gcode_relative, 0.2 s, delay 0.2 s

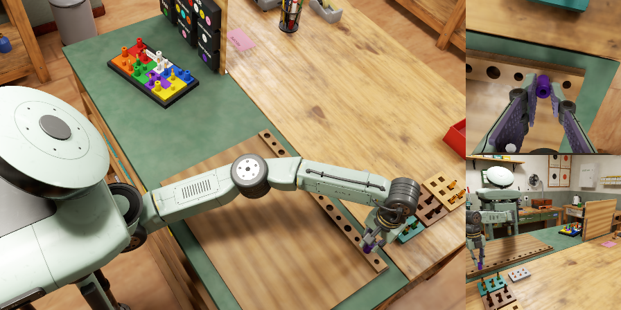R 797 -348 966, 0 0 -100, 22 -97 0, 18. Base. Camera 163 -593 2079, 33 49 -81, 86 -50 4

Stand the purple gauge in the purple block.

G91 G1 X-0.5 Y2.2 Z18.6 A0.0 B0.0 C0.0 S10.6
